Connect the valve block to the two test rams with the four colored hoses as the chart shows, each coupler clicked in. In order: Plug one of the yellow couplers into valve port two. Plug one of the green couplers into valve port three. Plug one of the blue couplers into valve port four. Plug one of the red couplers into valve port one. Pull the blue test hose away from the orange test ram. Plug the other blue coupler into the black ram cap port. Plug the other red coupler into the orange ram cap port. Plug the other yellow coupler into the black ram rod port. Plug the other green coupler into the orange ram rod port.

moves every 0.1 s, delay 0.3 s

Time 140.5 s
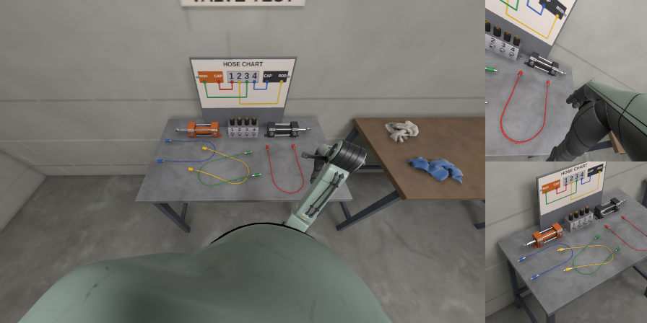C553 R579641350500600500540500592115t519487648i527625649m505626650r484626645e537652280 E524553

hold
B501500502
B504500509
B509500518
B513500527
R499501503 B516501536
B520501543
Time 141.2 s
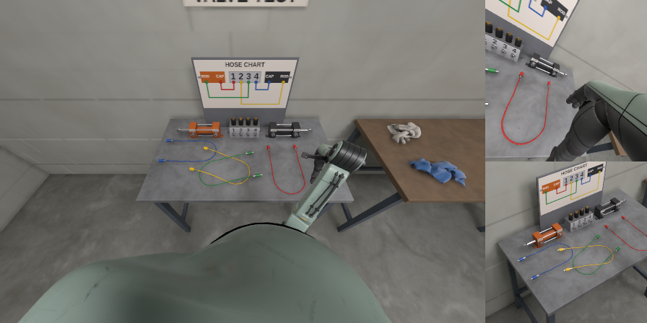C553 R579641350500600500540500592115t519487648i527625649m505626650r484626645e537652281 E524553

B523501548
B525501553
B528502559
B529502562
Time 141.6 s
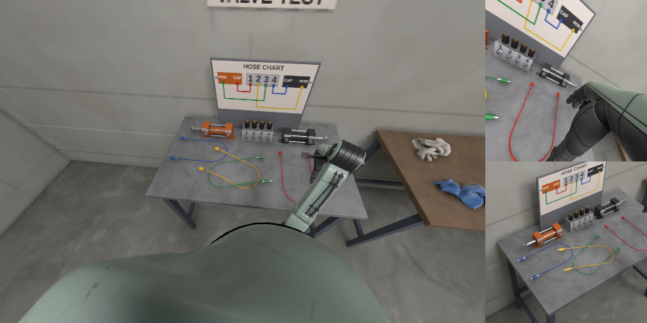C553 R579641350500600500540500592115t519487648i527625649m505626650r484626645e538652279 E524553

B530502562
B530502562
B530502562
B529502560
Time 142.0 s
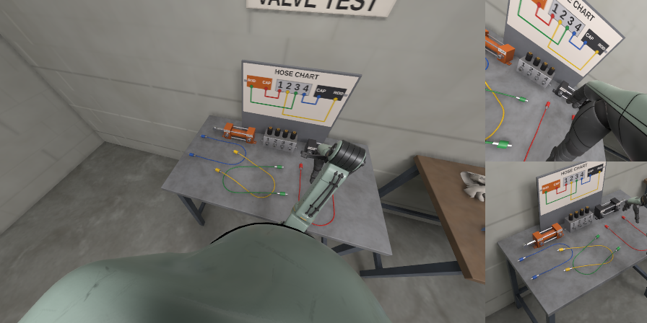C553 R579641350500600500540500592115t519487648i527625649m505626650r484626645e537652280 E524553

B527502557
B525501553
B522501547
B519501541
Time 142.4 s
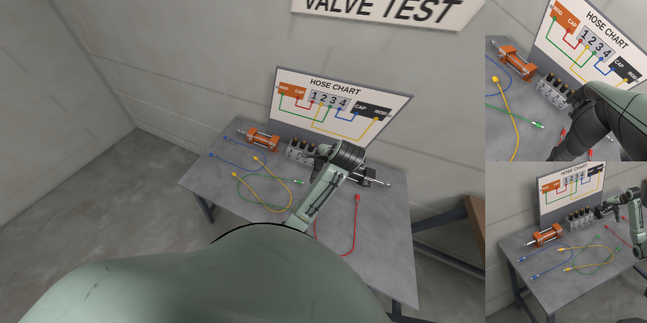C553 R579641350500600500540500592115t519487648i527625649m505626650r484626645e537652280 E524553

B516501534
B512501526
B508501517
R501499498 B504500508
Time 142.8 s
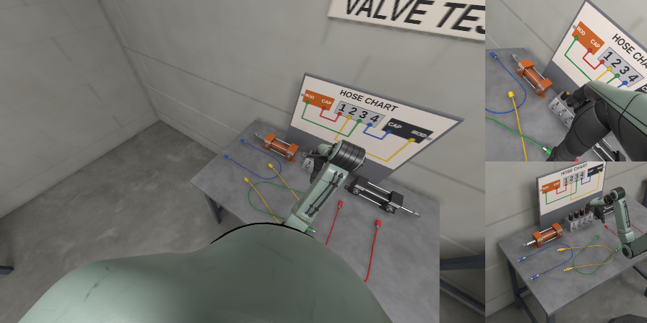C553 R579641350500600500540500592115t519487648i527625649m505626650r484626645e538652279 E524553

hold
hold
hold
hold
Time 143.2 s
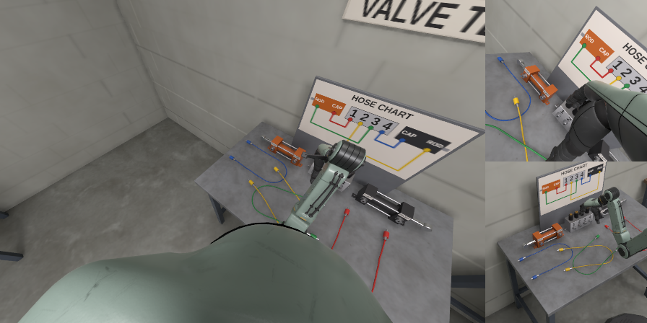C553 R579641350500600500540500592115t519487648i527625649m505626650r484626645e537652280 E524553

hold
E488501
E462504
E429507
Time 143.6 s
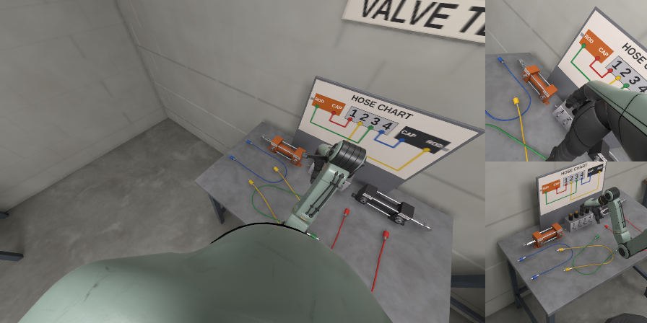C553 R579641350500600500540500592115t519487648i527625649m505626650r484626645e537652280 E524553

E399510
E382511
E382511
E399510
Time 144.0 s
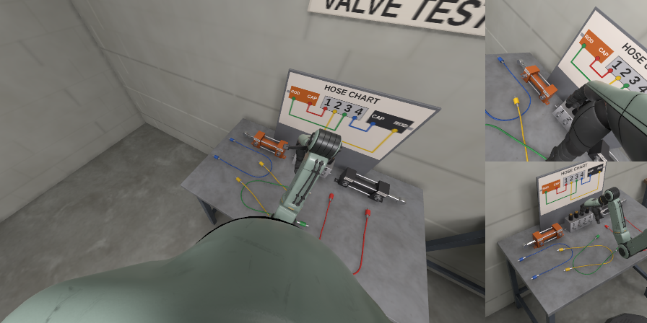C554 R555641363500600500522500598115t519487648i527625649m505626650r484626645e527652287 E513554

E431507
hold
hold
hold
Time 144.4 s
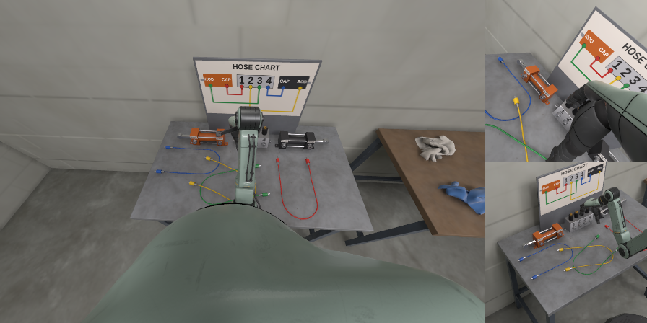C557 R483640373500600500470500595115t519487648i527625649m505626650r484626645e497651294 E483557

hold
hold
hold
hold
Rm500498500
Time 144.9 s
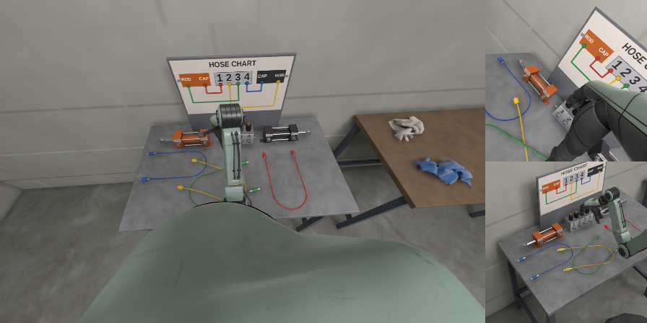C557 R475640372500600500465500594115t519487648i527625649m505626650r484626645e494651294 E480557

Ri497500500m500477498r500488501
Ri495500500m501448482r500451492
Ri493500499m502435455r502430465
Rm502453450r503440438
Rm502479464r504471444
Rm501495485r501494469
Rm500498492
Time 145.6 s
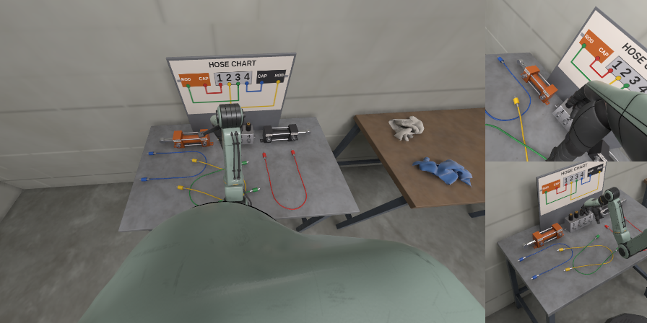C557 R475640372500600500465500594092t519487648i522623649m506573631r483577636e494651294 E480557

Ri500501500m500500494r500500498
R496503500t500503501i500497500
R491509500t500507501i500494500
R482518500500501501500t500510501i500491500
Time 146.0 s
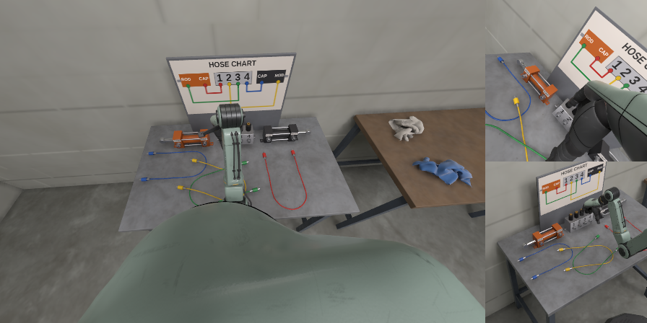C557 R475640372500600500465500594080t520487647i520621650m508552594r487548581e494651294 E480557

R472527501501503502500t500511500i500490500
R468532500505507504500t500510500i500490500
R469532499511512507500t500510500i500489500
R470531498514515509500t500511500i500489500
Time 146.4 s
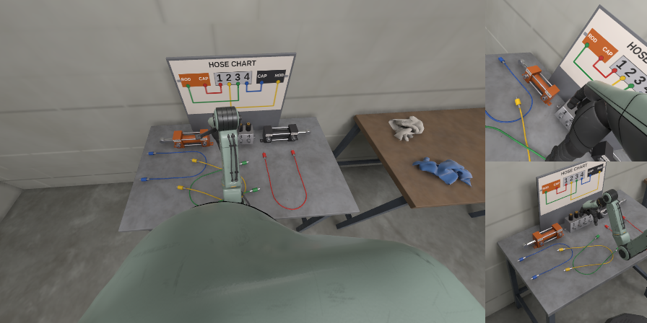C557 R469646373499600500467500594068t520496649i520613650m508553590r487548580e490653288 E480557

R468533498511517510500t500511500i500489500
R464537499505519511500t500511500i500489500
R463539502495519513500t500510500i500489500
R466539505487517515500t500510500i500495500
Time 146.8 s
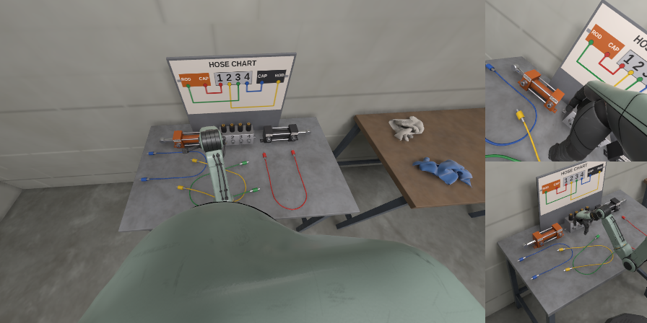C557 R457658373491599513482486597051t520507649i520601650m508553590r487548580e489659272 E480557

R471536507488513514500t500510500i500495500
R476533506493509510500t500501500i500496500
R487525505498506505500t500509498i501486497m500500497r500500497
R496517505500502502500t499500500i500499500m500500501r500500499
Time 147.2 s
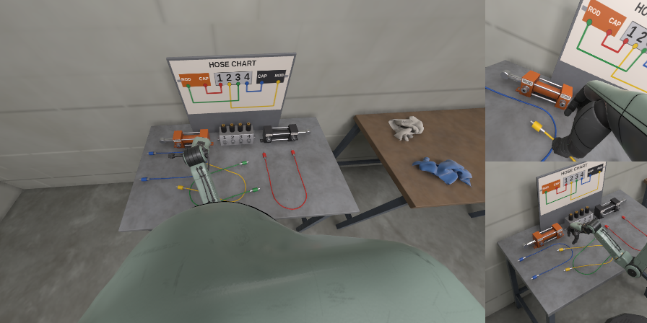C557 R439677374474596509515495599030t520521649i520588650m508552590r487548580e486660267 E480557

R499509504t500501500i499500500m500500501
Rt500500501i499506501r500500502
Rr500500501
hold
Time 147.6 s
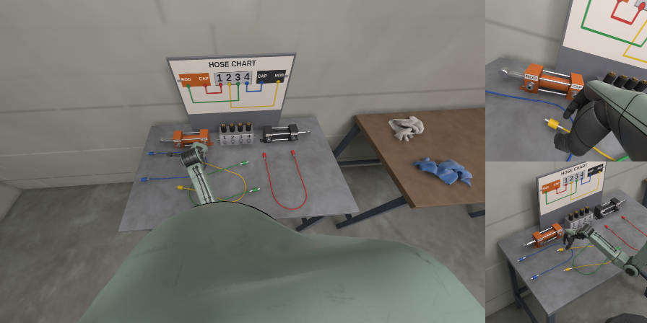C557 R434687376468595507522500598019t520527648i521579649m508552588r487548578e485660268 E480557

R500500500t500502500i500499500
R499504503500501500500t500503500
R498510507t500508498i500494499m500500498r500500498
R496517511500502500500t500501500i500499500m500500499r500501500
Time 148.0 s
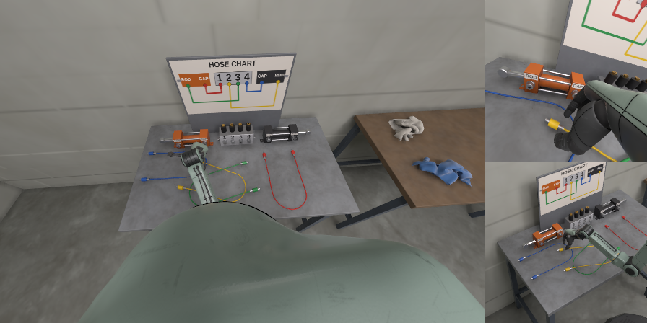C557 R433687377468594507522500598022t520527649i520585650m508552590r487548580e485660268 E480557

R494521513501503500500m500500501r500500501
R493521510m500500501r500500501
R495518505500501500500
R496513502t500499500
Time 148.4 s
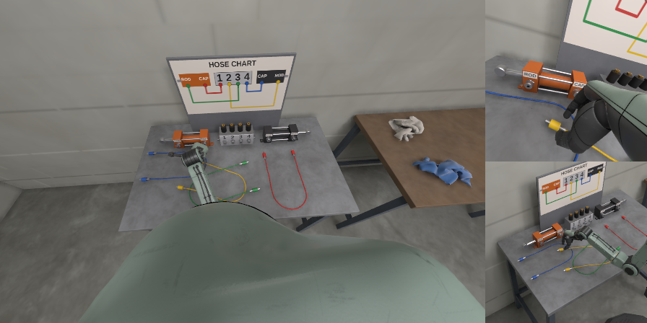C557 R433692380468595508524500597015t520533648i520581649m508552588r487548579e484659270 E480557

R497508501
R499504500
hold
hold
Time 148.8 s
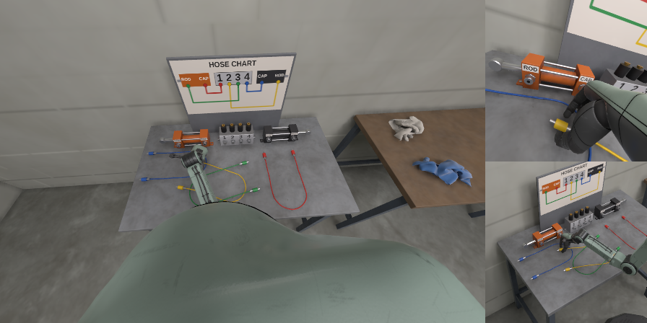C557 R430700383468595508526500597019t519530649i520583650m508552589r487548580e483659271 E480557

R500500500
R500501500
R500502500
R500503500
R500505500
R500500500
hold
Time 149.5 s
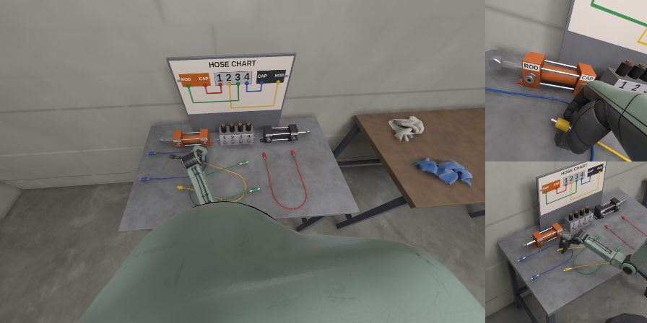C557 R430701383468594508526500597019t520529649i520583650m508552589r487548580e483659271 E480557

hold
hold
hold
hold
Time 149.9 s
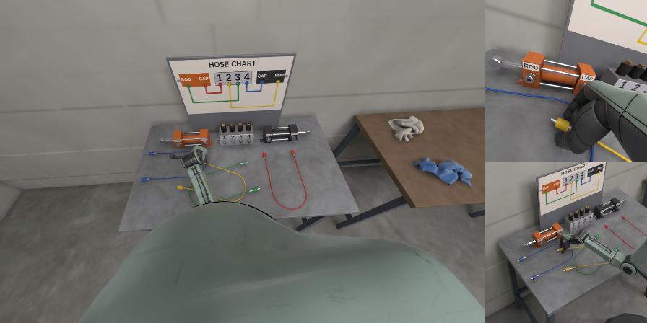C557 R430701383468594508526500597019t520529649i520583650m508552589r487548580e483659271 E480557

Ri500501500
Rt500504500i500498500
Rt500505500i500496500
hold
Rt500504500i500496500
Rt499504500i500496500
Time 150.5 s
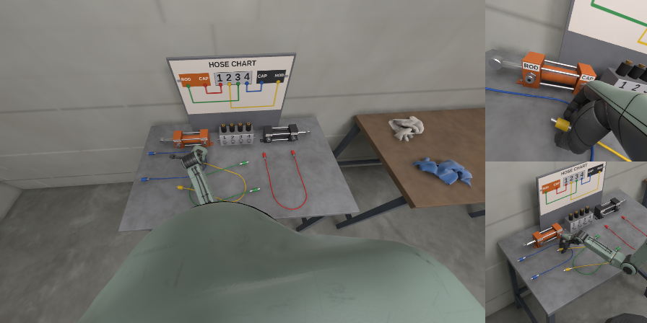C557 R430701383468594508526500597019t520529649i520583650m508552589r487548580e483659271 E480557

Ri500496500
Rt499504500i500496500
Rt500504500i501496500
Rt500505500i501496500
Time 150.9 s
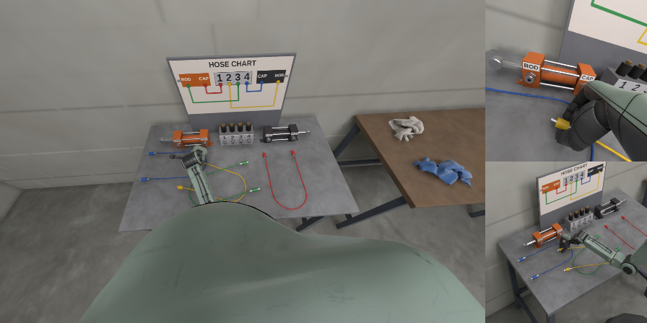C557 R430701383468594508526500597011t520535649i520578650m508552589r487548580e483659271 E480557

R500501501t500501500i500499500
Rt501511497i501490497m500500498r500500498
Rt502520493i503481493m500500496r500500496
Rt502525491i504476491
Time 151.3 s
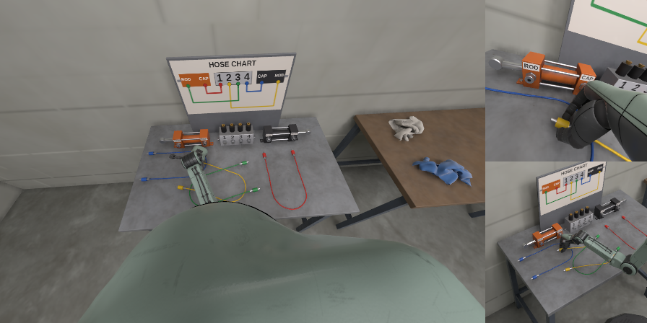C557 R430701383468594508526500597007t520538649i521575650m508552589r487548580e483659271 E480557

Rt502524491i504477491m500500496r500500496
R500495500t502521493i503480493m500500496r500500497
R500487500t501513496i502487496m500500496r500500497
R505475501500504499500t501510497i502489497m500500496r500501497
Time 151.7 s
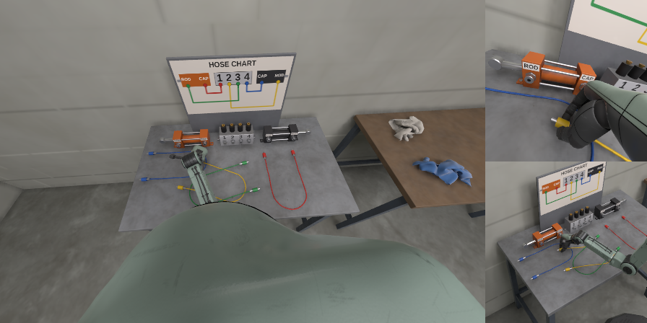C557 R430701383468594508526500597004t520540648i521573650m508552586r487548576e483658272 E480557

R514464501500510498500m500500496r500501497
R524466501502518496500t501512496i502488496r500501497
R533478501504526494500t502515495i502485495m500500497r500501497
R539488502505530494500t502518494i502483494m500501497
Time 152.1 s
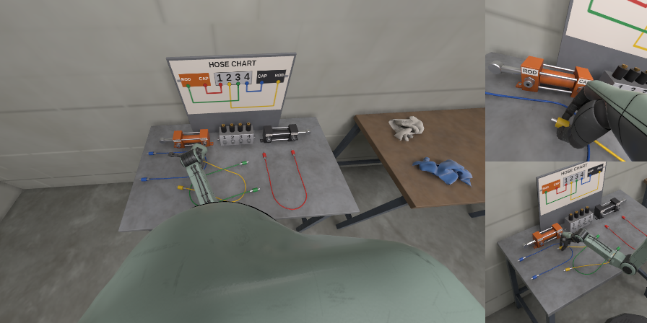C557 R432693383470595510530500595005t519539649i521574650m508553581r487549572e482658272 E480557

R542494503505531496500t502520494i503481494r500501498
R545498504502531499500t503523492i504479492r499502499
R548500505498531503500t503525491i504476491
R549500506496532505500
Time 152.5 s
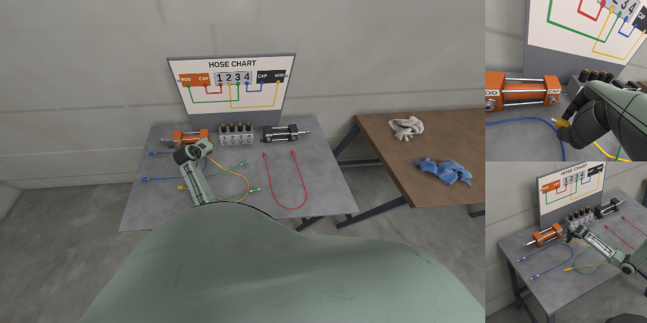C557 R447684385483595526564491576005t519540648i521573650m508553577r487550569e481658272 E480557

R548500508496532504500
R547504510498528503500
R544508514500523502500
R535511516500516501500
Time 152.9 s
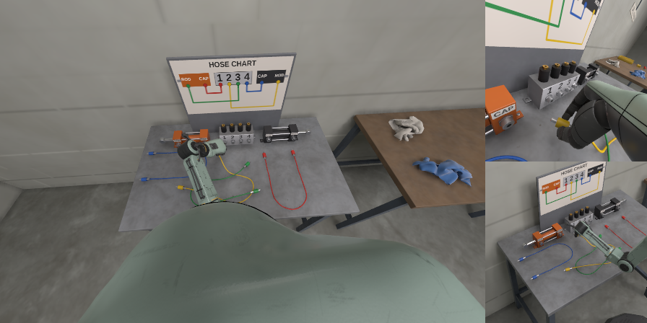C557 R466684387490595530590496543004t519540648i521573650m508554576r486552568e481656278 E480557

R520512518500507500500
R508513516500502499500
R502511513
R499507509
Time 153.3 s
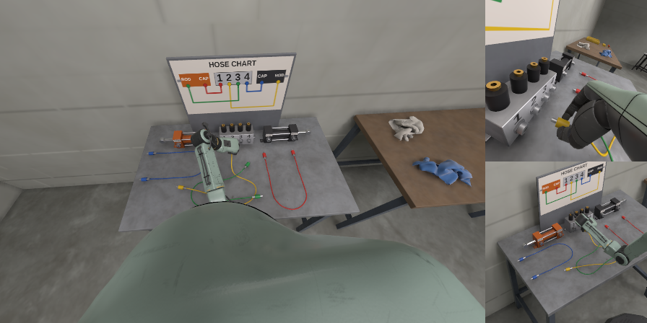C557 R485687393496595531600501510004t519540648i521573650m508554576r486552568e482652288 E480557

R499505505
R499503503t503521493i503480493r500500499
Rt502513496i502488496m500501499
Rt502511497i502490497
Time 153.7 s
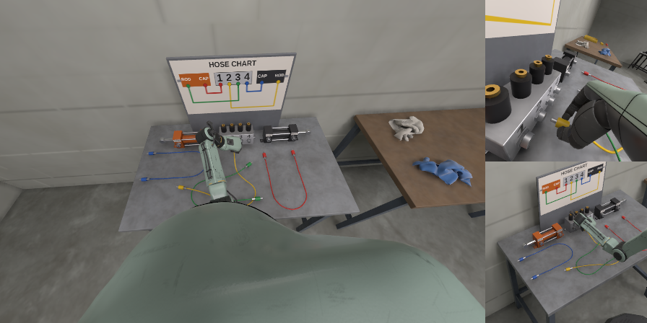C557 R487692399498595531600500508004t519540648i521573650m508554576r486552568e482650293 E480557

hold
hold
hold
hold
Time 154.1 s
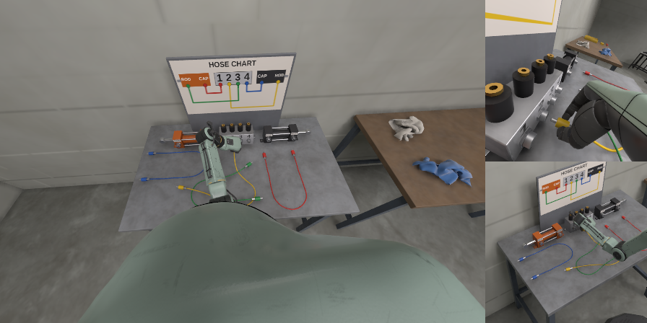C557 R486693399498595531600500508005t520540648i521574650m508554575r486552567e482650293 E480557

hold
hold
hold
hold
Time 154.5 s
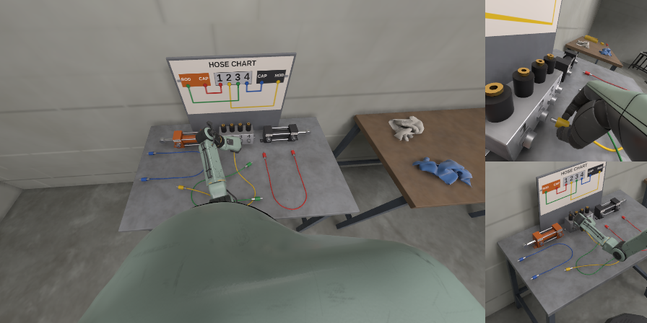C557 R486693399498595531600500508006t520539648i522574650m508555575r486552567e482650293 E480557

hold
R500499501500501500500
R499499503500502500500
R498499504500502500500
R498499505499502500500
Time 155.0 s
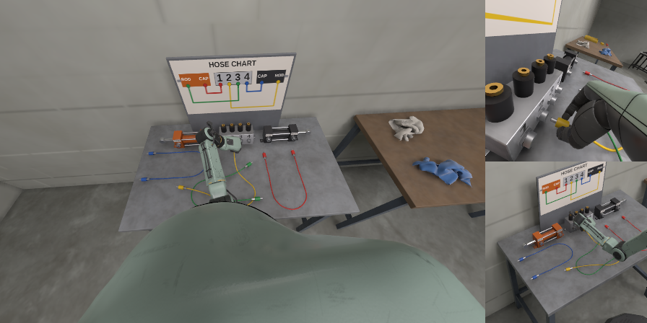C557 R486693399498595531600500508006t520539648i522574650m508555575r486552567e482650293 E480557

R499499505
R499500505
R500500504
R500500503
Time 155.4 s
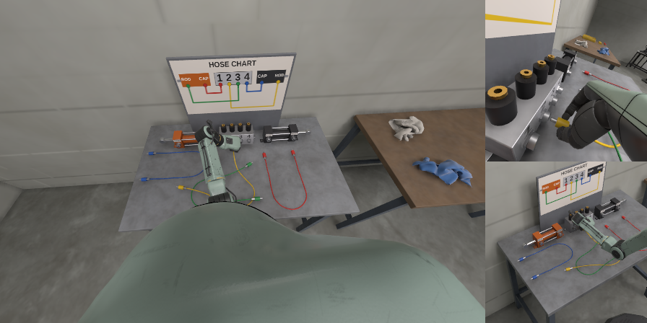C557 R486692401499595530600500505006t520539648i522574650m508555575r486552567e481647297 E480557

Rt502514496i501487496
R499499502t502512497i501488497
Rt503515496i502485496
Rt504517494i503483494
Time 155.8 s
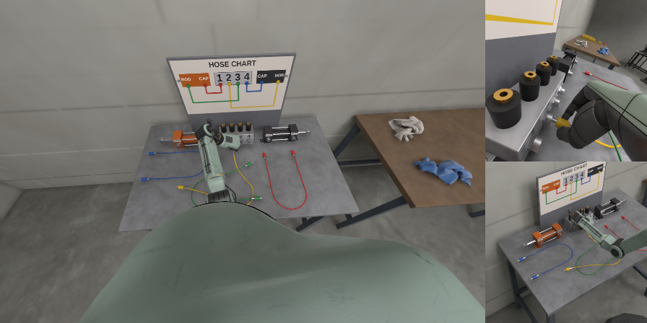C557 R486692403499595530600500505006t520539648i522574650m508555575r486552567e480647298 E480557

Rt504522492i504477491m500500501r500500501
Rt505527490i505473489
R499500503t504529489i505471488
R499500504t505529489
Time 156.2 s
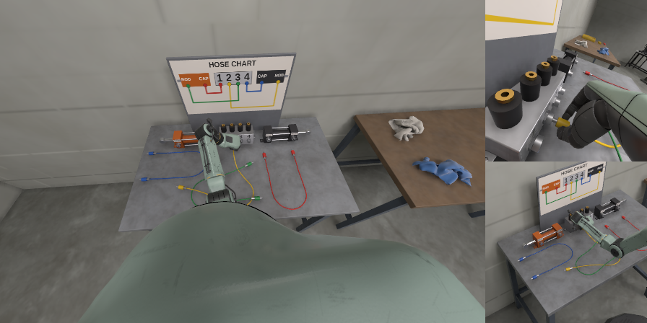C557 R486692403499595530600500505005t519540648i521574650m508554575r486552567e480646298 E480557

R498499505t504527489
R495499505t505526489i496470486
R494499506
R494501507t509525490i497469486
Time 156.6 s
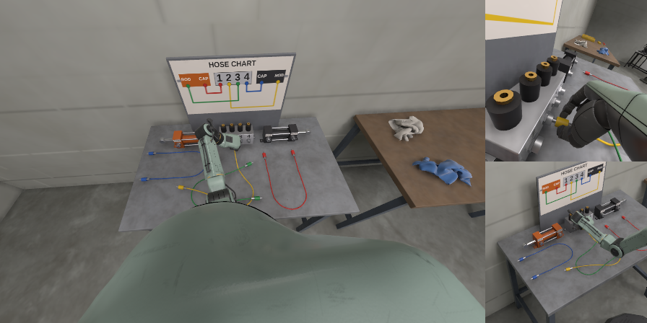C557 R486692404499595530600500504003t520542648i531573651m508555576r486552568e480646299 E480557

R495503505t508519493i503473489
R494506506t502511496i503482493
R493506507t501506498i503486495m500499501r501499501
R493506509t501501500i502491497m500499503r501498502
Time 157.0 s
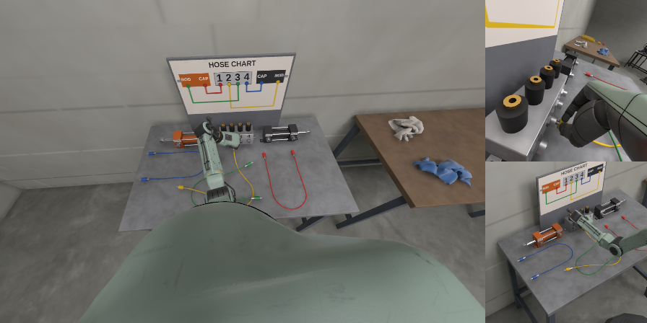C557 R485691406499595530600500504000t520551645i522570649m508555576r486552568e479645301 E480557

R493506509t501495502i501495499m500499504r500498503
R494507506t501492502i500497499m500499505r500499504
Rt500493502m500499505r500499504
Rt500497501i501495499r500499504
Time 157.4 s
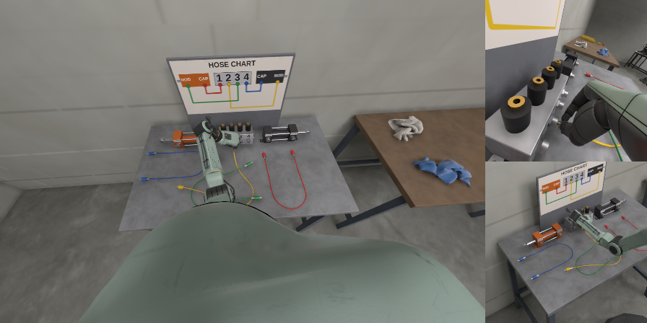C557 R484690408499595530600499504000t519553644i522571649m508554577r487551569e478644303 E480557

Rt500501500i501493498
R497507501r500500501
Rt500501500
Ri501493499
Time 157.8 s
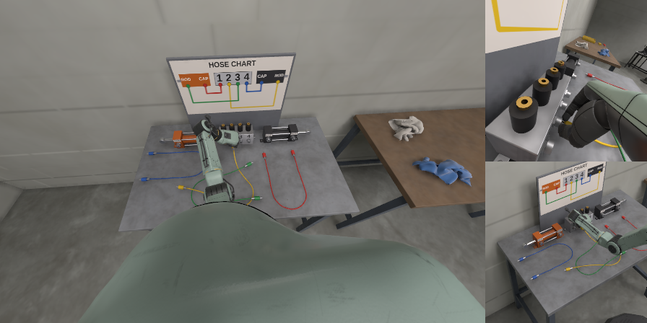C557 R484690409499595531600499504000t520545647i521574650m508552583r487549574e478643304 E480557

Rt500501500i501492499
Rt500502499i501491498
Rr500500499
Rt501503499i502490497m500500499
Rt501503499i502489497
R497506501t500501500i501491498
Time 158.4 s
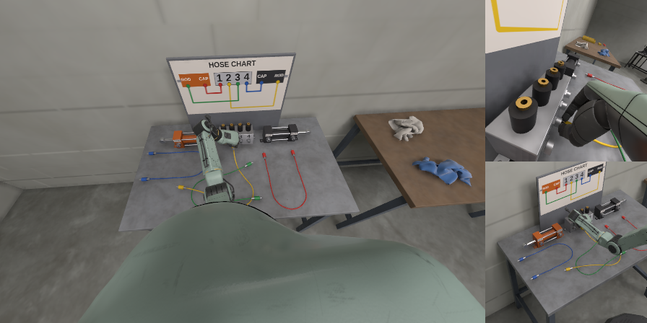C557 R484690409500595531600499504000t520548646i521573650m508552583r486549575e478643304 E480557

R499504501t499494501i500497499m500500503r500500502
R500502501t499486502i499505500m500500503r500499505
R501501500t499484503i499508501r500499506
R502500500i499509501m499500503
R502500500i499507501
R501499498i499502500m500500503
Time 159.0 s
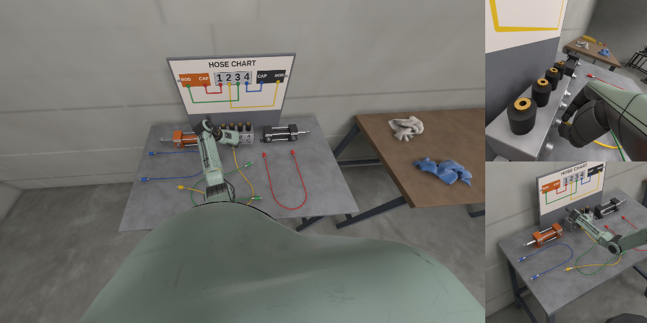C557 R484690408499595530600500505003t519541647i521574649m508552585r487548577e479643303 E480557

R501500494m500500502
R501501490i500499500
R501501488
R501502487
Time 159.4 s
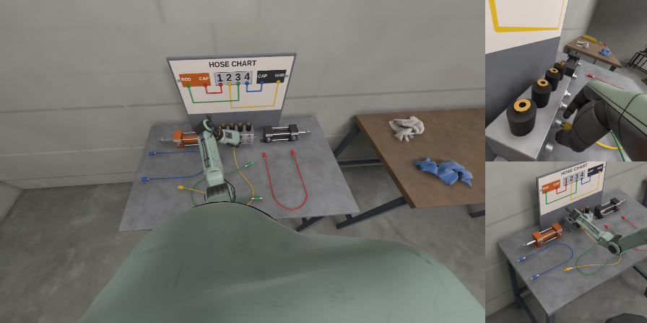C557 R485690408499595530600500505015t519532649i520581650m508552588r487548580e480644302 E480557

R501505486
R501506488
R502506491
R501504494
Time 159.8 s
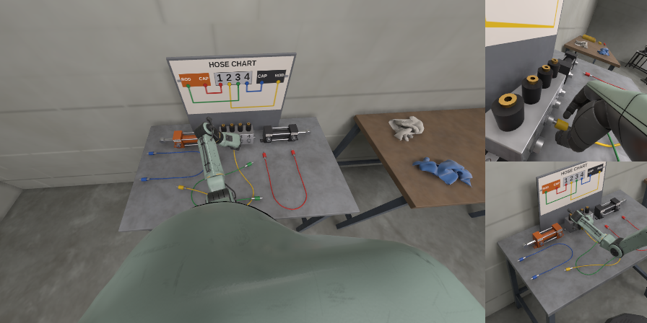C557 R486691403498595530600500505015t519532649i520581650m508552589r487548580e480647298 E480557

hold
hold
hold
Rt500504500i500496500
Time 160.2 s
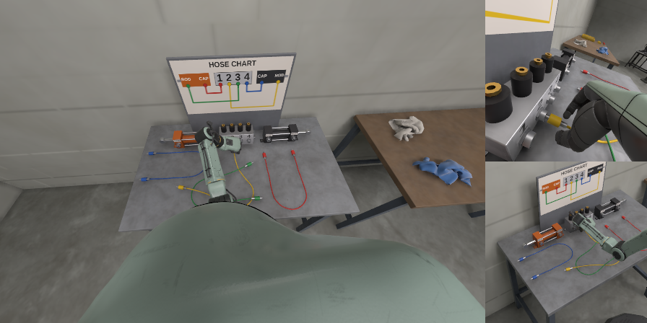C557 R486693399498595530600500505015t519532649i520581650m508552589r487548580e481649294 E480557

Rt500506500i500494500
R501499500
Rt500505500i501494500
Rt500505500i501494500
Rt500505500i501494500
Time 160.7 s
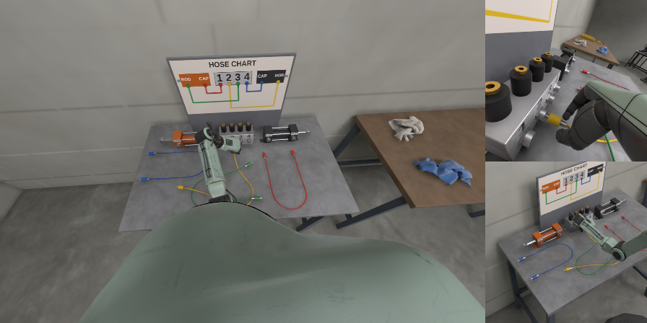C557 R486693398499595530600500505009t519536649i521577650m508552589r487548580e481649294 E480557

R499500502t500505500i500494500
R499499504t500505500i500499500
R498499506t500505500
R497499507t501502499i501495499
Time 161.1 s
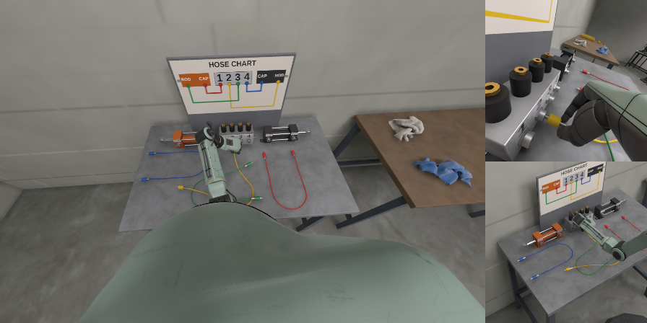C557 R486693399499595530600500505000t519543649i521570651m508552589r487548580e481649294 E480557

R496499508t503511496i503483495m500500498r500500498
R495500509t504521492i505471489m500500496r500500496
R494500511t506528488i507464484
R493500513t506526488i506465484m500500496r500500496
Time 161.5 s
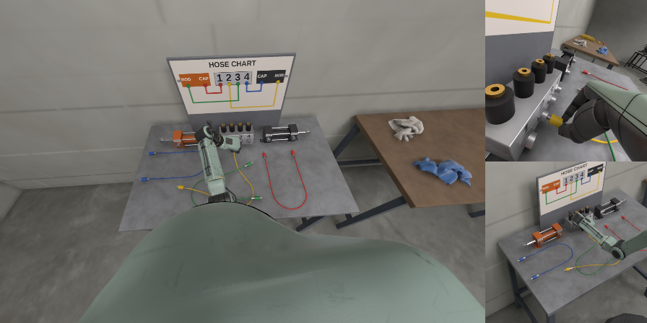C557 R486693401499596529600500504000t518546648i521572652m508552589r487548580e481648297 E480557

R492500515t504521491i504467486m500500496r500500497
R493500515t505515494i505472489m500500496r500500497
Rt504508497i504474490m500500496r500501497
Rm500500497r500501497
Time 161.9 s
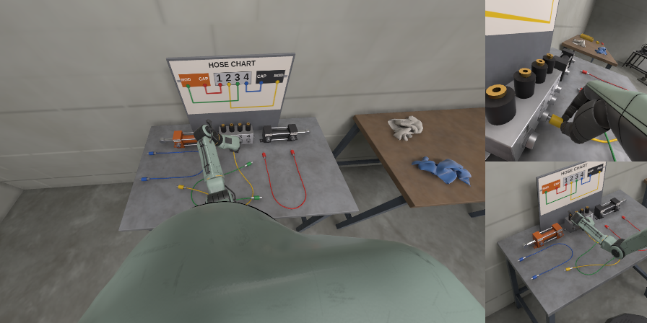C557 R485692402500596529600499503000t517556645i521572652m508552584r487548574e479647299 E480557

hold
Ri505473490m500501499r500501499
R493501514
R491500512
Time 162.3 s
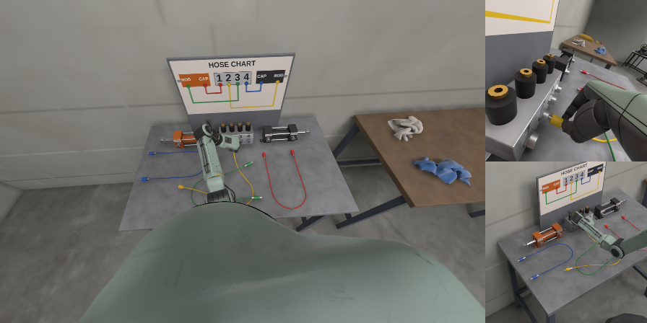C557 R485692402500596528600499503000t516556644i520574652m508553580r487549571e479646300 E480557

R490499511
R490500511
R491502511
R492503511
R493504511
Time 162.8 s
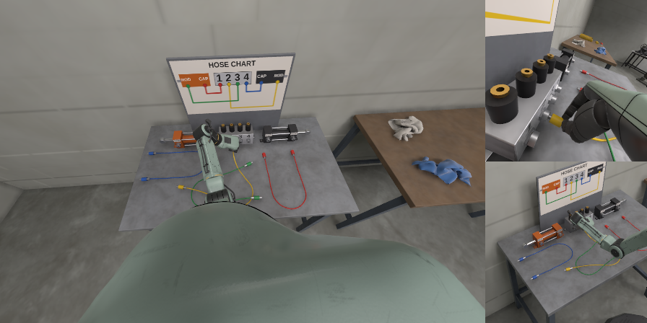C557 R484692401500596529600499503000t517557644i521574652m508554579r487550571e479647299 E480557

R495503511
R497502511
R498500511
R499499511
